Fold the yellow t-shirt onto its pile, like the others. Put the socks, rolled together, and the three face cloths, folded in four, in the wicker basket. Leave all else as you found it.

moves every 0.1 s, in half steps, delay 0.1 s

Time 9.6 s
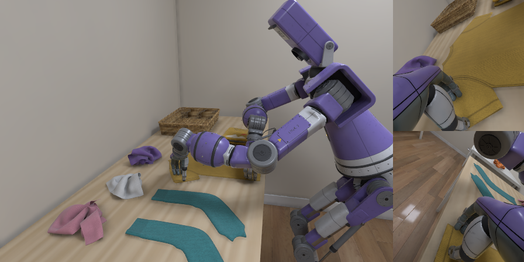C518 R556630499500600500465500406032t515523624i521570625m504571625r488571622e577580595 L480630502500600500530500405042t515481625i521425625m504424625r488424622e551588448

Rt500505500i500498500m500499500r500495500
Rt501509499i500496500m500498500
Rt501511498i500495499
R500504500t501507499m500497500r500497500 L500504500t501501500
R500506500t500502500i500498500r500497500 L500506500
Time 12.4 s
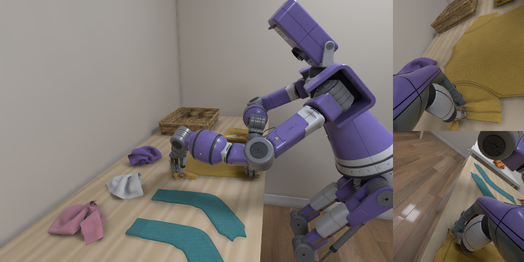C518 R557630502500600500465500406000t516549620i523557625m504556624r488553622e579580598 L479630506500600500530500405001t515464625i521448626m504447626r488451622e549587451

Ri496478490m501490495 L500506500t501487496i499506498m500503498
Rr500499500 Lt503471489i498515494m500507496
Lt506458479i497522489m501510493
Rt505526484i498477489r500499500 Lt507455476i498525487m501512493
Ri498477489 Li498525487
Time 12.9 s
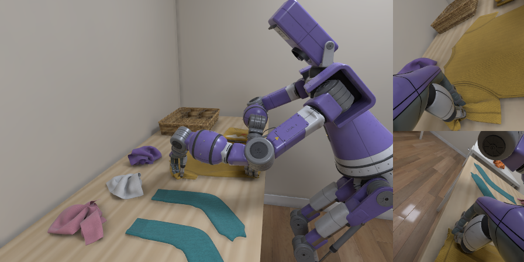C518 R557630502500600500465500406000t515549620i522556625m503554624r488552622e579580598 L479630506500600500530500405000t514463625i521449626m504449626r488453622e549587451

hold
Rt505526485
hold
Rr500499499
R499502502499500502500t505526484i499476489m502490495 L501500503500502500500
R501498503496500503500r500499500 L502490505500504500500
R502492505494500503500r500499500 L503478511500506500500
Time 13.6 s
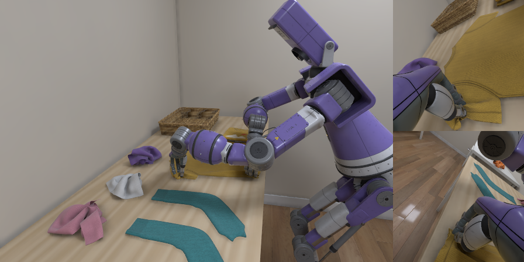C518 R557630502500600500465499406000t515549620i521557626m503555624r488551621e579580598 L479630506500600500530500405000t515462625i521449626m508448626r488453622e549587451

R502486508489500503500t505527484m501489495 L502464517500506500500
R502484508486500504500 L505460521500508500500
R504484509486500504500 L505460523500508500500
R503488511485500506500r500499500 L506464526498510499500
R503490511484500505500m500488494 L506466531498510499500
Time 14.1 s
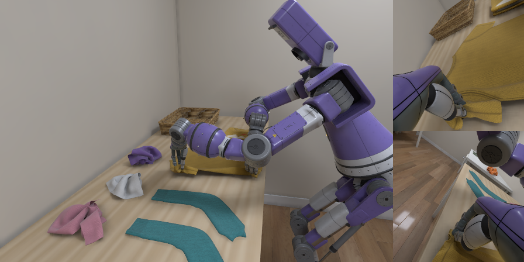C518 R558627503497599490465490407000t515551620i521556626m504555625r487550622e583581604 L480622511500600500524500403000t516462625i521449626m508448626r488453622e547584453

R504490514483500507500i499475488 L507468533498512499500
R504490514483500507500 L508470536498512499500
R504494514483500507500 L509476537496510500500
R504494514483500507500 L510478540496510500500
R506496515483500507500 L510480540496512500500
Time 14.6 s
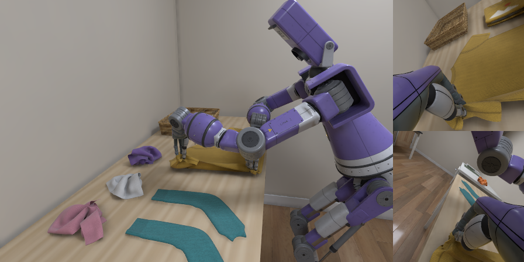C518 R558624506491597476466474410000t515551620i520557626m503555625r487550622e592582611 L482614519500600498514498401000t516462625i521449626m508448626r488453622e543580460

R504496514480500507500 L509482542496512500500
R503498511483500507500 L509486537494510499500
R501500510488500505500 L508492527496508500500
R502500505492500502500 L505494516
L502500505
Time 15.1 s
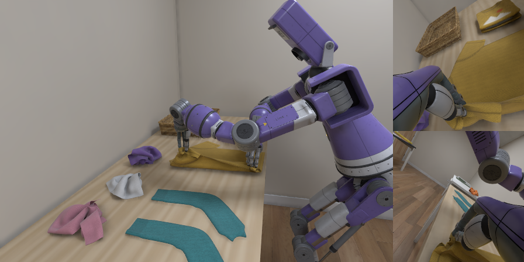C518 R559623509485591462468459415000t514551620i520555626m502555625r487550622e599583617 L484610529500600493505493400000t516462626i521449626m508448626r488453622e540576468

hold
hold
L500500500
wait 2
R501502498
L500500500498500499500
hold
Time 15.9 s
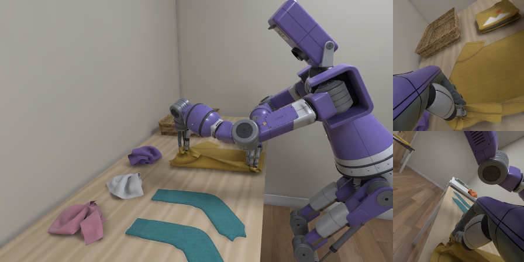C518 R559623509485590460468457415000t514551620i520555626m502555625r487550622e600583618 L484610530500600493504493400000t516462626i521449626m508448626r488453622e540576468

hold
hold
R503500504497500501500 L501502510500502500500
R502500508494500503500 L505504521498504499500
R505502512488500505500 L510506533497506501500
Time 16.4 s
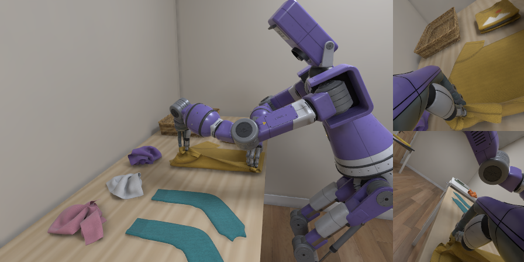C518 R559623509485590459468456416000t514551620i520555626m502555625r487550622e601583618 L484610531501600493503493400000t516462626i521449626m508448626r488453622e540576469

R506504515485500506500 L511508538495508502500
R505506516484500505500 L511512542495510502500
R504504518484500505500 L511516542496510500500
R505504516483500507500 L511520542496510500500
R505506516485500506500 L510520540497508501500
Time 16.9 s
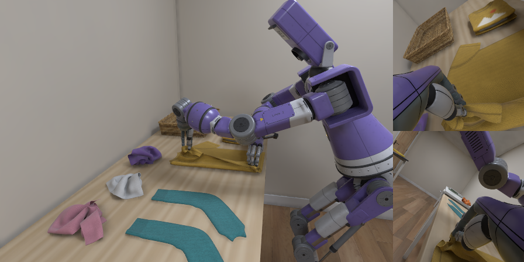C518 R561624513480583447471444423000t514551620i520555626m502555625r487550622e605580622 L487613541500599488495488401000t516462626i521449626m508448626r488453622e540574478

R505508516485500506500 L510520540497508501500
R504508518485500506500 L511524538496510500500
R504510518485500506500 L509528537495510502500
R505510516486500504500 L509530534496508503500
R505510516486500504500 L509532530497508501500
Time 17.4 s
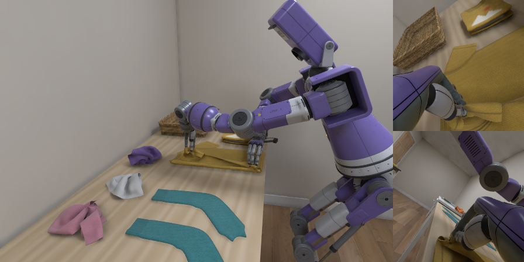C518 R562626517476574437474432431000t514552620i520555626m502555625r487550622e603574625 L490620551498599485488485402000t516462626i521449626m508449626r488453622e541571489

R506510515488500505500 L508534527497508501500
R505510512491498504500 L506530522497508501500
R503506506495498502500 L505522516
R501502503497500501500
L501504503
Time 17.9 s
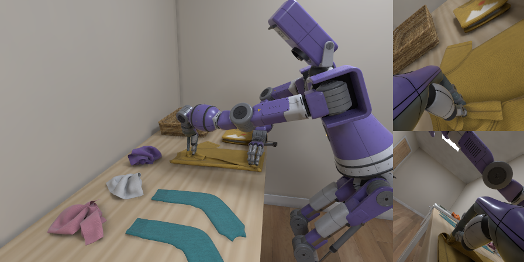C518 R562627520474567431476426437000t514552620i520555626m502555625r487550622e603573625 L492627556497598483482483403000t516462626i521449626m508449626r488453622e544568499

hold
hold
Rt506524485i499477488 Li497525487
Rt504512493i500486493m502495497r500505501 Lt503469485i499514493m496506495r499494501
Rt501488502i500505499m501508499r500511500 Lt500495496i500494500m497492499r499484501
Rt500471505i499514500m501514500r500523501 Lt498515499i500482500m498484500r499476500
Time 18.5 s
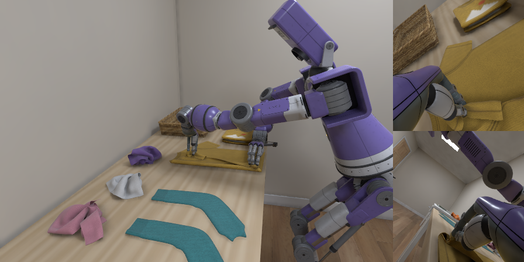C518 R563627520474567431476426437000t515552620i522554625m503555625r487551622e603573625 L492627557497598483482483403000t516462625i523448626m507448626r487452622e544568499

Rt500468505i499515500m501516500r500517500 Lt498520499i497480499m499480500r500482499
Rt500477503i500513501m501512501r500512499 Lt499520501i498483499m499485500r501489499
Rt500491501m500505501 Lt500508500i498493499m499493500
Rt500492501 Lt500501500i499499500m500499500
Rt500492501 Lt500499500
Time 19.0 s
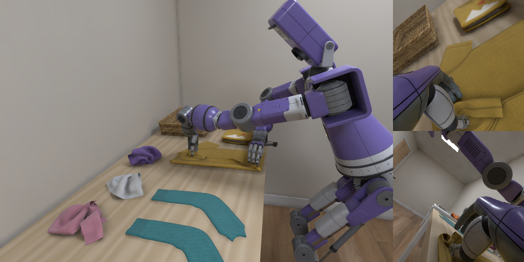C518 R563627519474567430476426437031t515526623i521572626m504573625r487572621e603573625 L492627556497598483482483403038t515480624i521426625m504427625r487428622e544568499

Rt500491501
Rt500490501
hold
Rt500489502
hold
Rt500488502
Rt500488501
Rt500487501
Re513514501
Rt500486501e531530501
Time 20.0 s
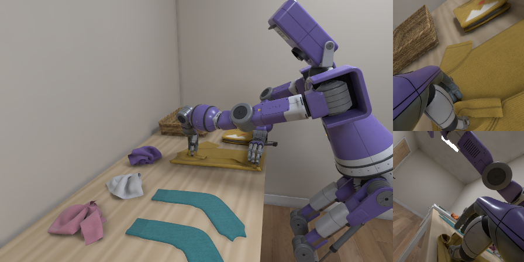C518 R562627519474567430477426438033t515524624i521572626m504573626r487573621e603573625 L492627556497598483482483403036t515479624i521428625m504428625r488427622e544568499

Re542538502
Rt500486501e541538500
Rt500486501e539536496
Rt500485501e535534494 L498500499
Re533532493
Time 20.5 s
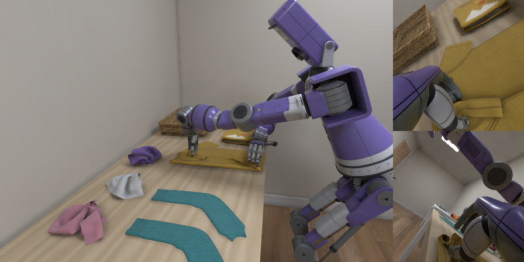C518 R563626519474567430477426437034t515523624i521572626m504573626r487573621e612581626 L492627556497598483482483403036t515479624i521428625m504428625r488427622e544568499

Re532532492
Rt501484501e532530492
Re531530490
Re532530488
Re531532485
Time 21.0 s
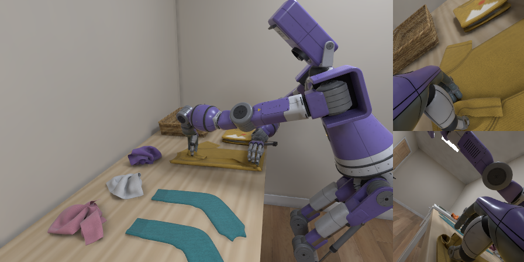C518 R562626519474567430477426437035t515523624i521572626m504573626r487573621e620588624 L491627556497598483482483403036t515479624i521428625m504428625r488427622e544568499

Rt500483501e532532483
Rt500483500e534534480
Re536536476
Rt500483500e538538473
Re541540468
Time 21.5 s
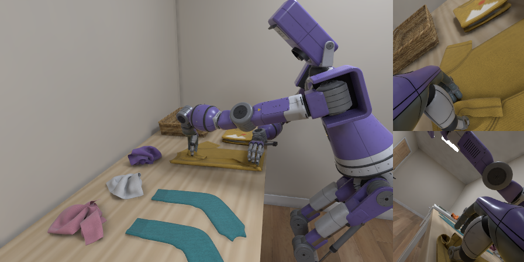C518 R562626519474567430477426437035t515522624i521572626m504573626r487573621e628596620 L492627556497598483482483403036t515479624i521428625m504428625r488427622e544568499

R500508500500500500500t500483501e543544460
R501506503501500498500t500483501e537536466 L501496503
R502496513506502497500e518506496 L502484505503500499500e492494489
R505482523515502494500e495468534 L502468508507500499500e488494475
R507464538523502492500e479432564 L503454504510498499500e487502465
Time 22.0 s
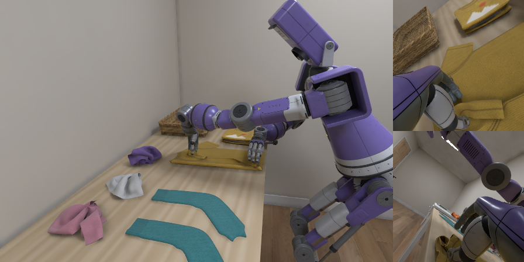C518 R563625521474569432475428435041t515517625i521572626m504573626r487573621e636603614 L492625557497599484482484403036t515479624i521428625m504428625r488427622e544567499

R510452549529504489500t500492500e478410574 L505446498511496497500e487508457
R510448556529508489500t500507500 L508448490508492498500
R509450559527510488500t500513500 L511450488507490499500
R507454563525512488500t500513500 L513456484505488498500
R503456565523512487500t500508500 L516460484505488498500
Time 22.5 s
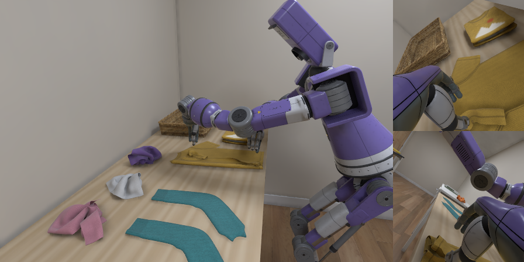C518 R565614536479586453465449422042t515515625i521572626m504573626r487573621e632582630 L494611556498600492488492401036t515479624i521428625m504428625r488427622e540569487

R499462568520512488500 L518464480505490498500
R494464570518514487500 L518466476505490498500
R491464570518514487500 L518468471505490498500
R488466571517514489500 L521470466504490497500
R485470569517516489500 L523474462503490499500
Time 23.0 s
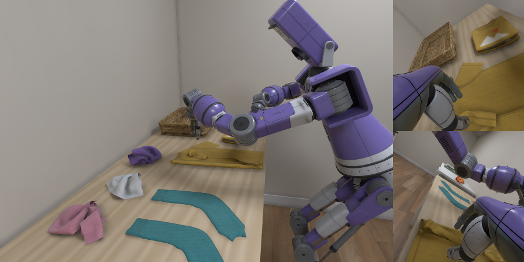C518 R564604555484595472451467419037t515520625i521572626m504573626r487573621e638566637 L498602550499600496498496400036t515479624i521428625m504428625r488427622e540573475

R482472570515518490500 L524476461503490499500
R479474571515518490500 L523480458503490499500
R477476572512518491500 L525480454503490499500
R474478572512518491500 L527484451503490499500
R471482573511518492500 L528486449501490498500
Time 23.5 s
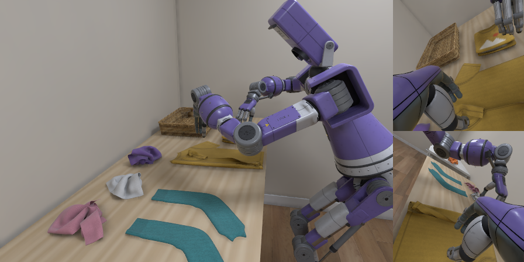C518 R559597574489598486436482425037t515521625i521572626m504573626r487573621e641557639 L505596539499600499507499400036t515479624i521428625m504428625r488427622e541577461

R470486575508520493500 L529490447501490498500
R471488569507520495500 L528494449501490498500
R475492555505516496500 L523498458500492500500
R483494536504510497500 L514498471
R490498518503506499500 L508500486498498499500
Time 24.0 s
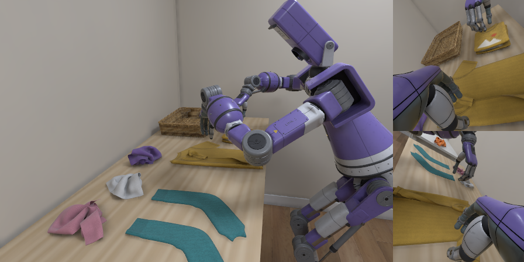C518 R553594591493600493424490436037t515521625i521572626m504573626r487573621e641555639 L512594527499600500515500401036t515479624i521428625m504428625r488427622e546580447

R496500507
L500500500
hold
L496502503503502499500t500497500i500503500m500503500r500504500
L492506511504508500500t500496500i500505500m500504500r500505500
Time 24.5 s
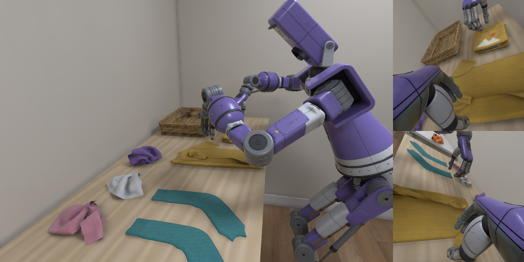C518 R552594592493600495423491437037t515521625i521572626m504573626r487573621e641555639 L512594526500600499516500401036t515479624i521428625m504428625r488427622e546580446

L483512518506514501500t500496500m500504500r500505500
L476520528509520500500t500496500i500505500m500504500r500505500
L470528534509526500500t500497500i500505500m500504500r500505500
L469532536511528501500t500497500i500505500m500504500r500505500
L467534535512526500500t500497500i500505500m500504500r500506500
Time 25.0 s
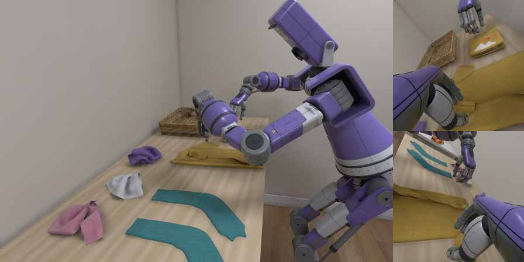C518 R552594592493600495423491437037t515521625i521572626m504573626r487573621e641555639 L507599532500600506499506400023t515473624i521436625m504434625r488436622e545581451

L468538533510524499500t500496500i500505500m500504500r500506500
L471538532509524500500t500496500i500505500m500504500r500505500
L474540531509522500500t500496500i500505500m500505500
L475542529509520500500t500496500m500505500
L476544528507520499500t500496500
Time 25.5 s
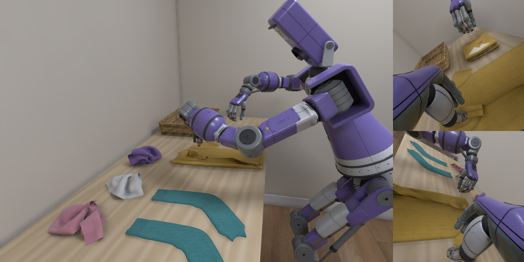C518 R552594592493600495423491437037t515521625i521572626m504573626r487573621e641555639 L499609541504599515478516404010t515468624i521443625m504441625r488443622e543581464

L477546526507518499500t500496500
L481552522505514498500t500497499i500502499
L487554516503510499500t499500500i501500500
L493556508t500498500i500501500
L497554501t501492498i500504499m500502499
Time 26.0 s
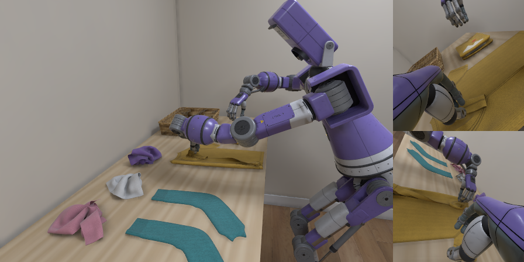C518 R552594592493600495423491437037t515521625i521572626m504573626r487573621e641555639 L495622547508598519465521409004t515464624i521445625m504444625r488443622e542577479

L500544500t502486495i499508497m500504498
L500530500t500501500i500498500m499500500
L500516500t499505502
hold
Li500498501
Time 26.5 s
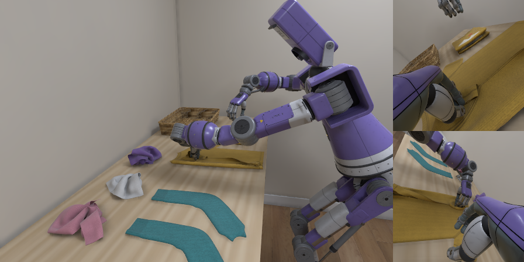C518 R552594592493600495423491437037t515521625i521572626m504573626r487573621e641555639 L495630547508598519465521408000t515460623i521445625m504445625r488443622e543577484

Lt500504502i500498501
L500502500t500509502i500494501m500495501r500496500
L502502508494500503500t500517501i500487500m500489500r500491500
L505504512491502504500t499525500i500480499m500485500r500485500
L505504512492502502500t499531498i500481499m501485500r500483500
L503504506495502502500t500535497i500484500m500483500
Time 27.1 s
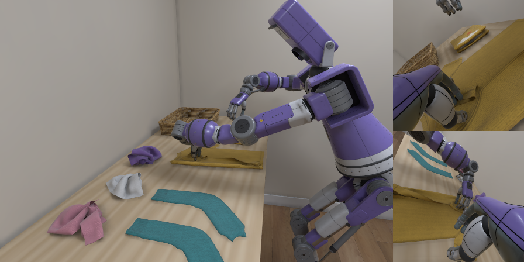C518 R552594592493600495423491437037t515521625i521572626m504573626r487573621e641555639 L495630549506599515464516408027t515473624i521428625m504432625r488432622e543577484

L503506504t500537495i500486500m500482500r500483500
L503506504497500501500t501535495i500485501m500481500r500483500
L503506504497500501500t501531494i500486500m500482500r500480500
L503506504i500490500
L502504505498502499500t501508499
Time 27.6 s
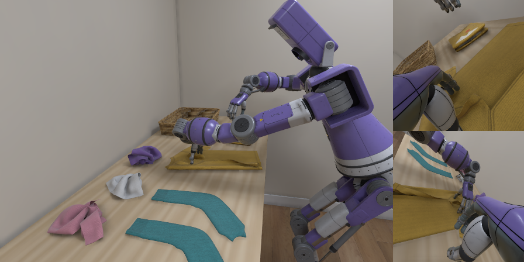C518 R552594592493600495423491437037t515521625i521572626m504573626r487573621e641555639 L496630550504599512463513408096t516522618i521404626m504404625r487404622e543577486

L503502506t500498501i500498500
L503500506t500493503
L503502506500500500500t499492503
L503500506499500502500t502488504
L505500507499502502500t502488504
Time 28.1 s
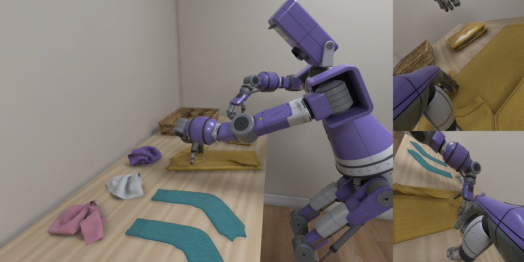C518 R552594592493600495423491437037t515521625i521572626m504573626r487573621e641555639 L496630551504599510463511408096t516521619i521401625m504401625r487401622e543576488

L503502506t502490503
L502502508498502499500t501492502
L503502506t503493501
L505502507t502494501
L503502506500500500500t502495501
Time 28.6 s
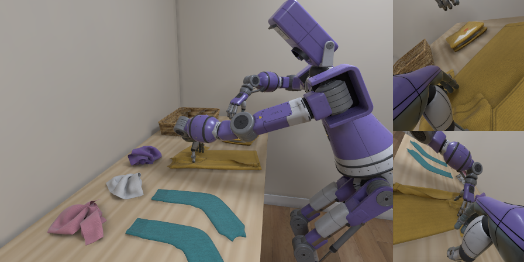C518 R552594592493600495423491437037t515521625i521572626m504573626r487573621e641555639 L497630553504600508462509408094t519510622i521401625m504401625r487401622e543575489

L503502506
L503502506t501495501
L505502507500502500500t500496501
L505502507
L505502507t500498501
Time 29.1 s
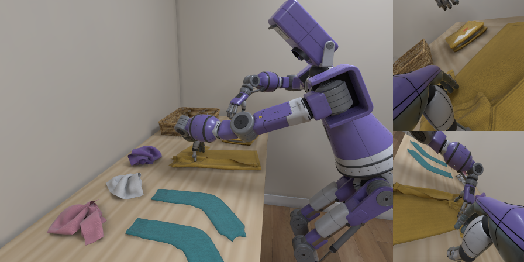C518 R552594592493600495423491437037t515521625i521572626m504573626r487573621e641555639 L498630555503600507461508408090t520506623i521401625m504401625r487401622e543575490

L502502508500500500500t500498501
L502502508t498498501
R500500500 L505502507500502500500
L503502506
L503502506t498497501
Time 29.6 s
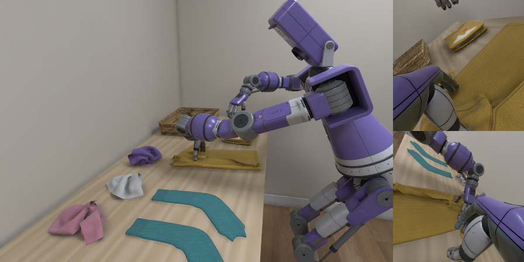C518 R552594592493600495423491437037t515521625i521572626m504573626r487573621e641555639 L499630556503600506460507409090t519506624i521401625m504401625r487401622e544574492

L503502504500500500500t498497501
Lt498497501
hold
Lt498496501
hold
L498498499
L498484499t498497500
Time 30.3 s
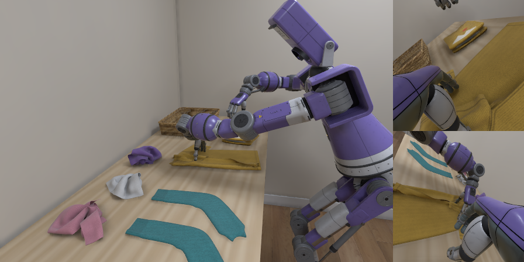C518 R552594592493600495423491437037t515521625i521572626m504573626r487573621e641555639 L499630557503600506460506409089t517505625i521401625m504401625r487401622e544574492

L500466500
L505444496500498500500t499501500
L511432488500494500500t500503500e489508446
L522434476500488500500e491520424
L535444465501484498500e500530416
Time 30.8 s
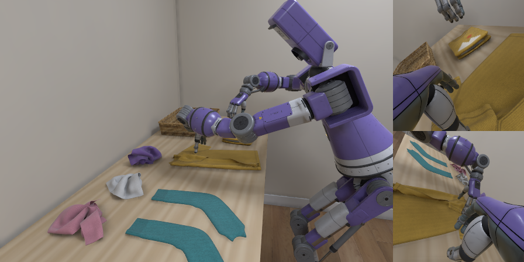C518 R552594592493600494423491437037t515521625i521572626m504573626r487573621e641555639 L500617555502600506463506407089t515505625i521401625m504401625r487401622e542575486

L542454457501484498500e509532416
L547464451501484498500e512528420
L551472448498486499500e515526422
L552478446498490499500e516520429
L550484446496492498500
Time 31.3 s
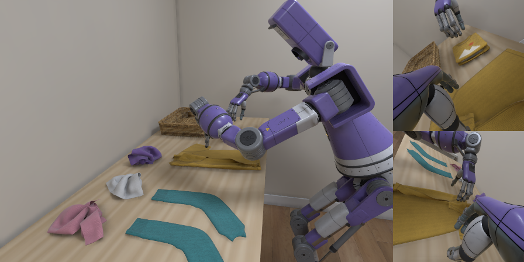C518 R552594592493600494423491437037t515521625i521572626m504573626r487573621e641555639 L512607543501600506476506403090t515506625i521401625m504401625r487401622e544582464

L550486446496494500500
L552490446493496501500
L551492448493496501500
L538496459494498499500
L527498471
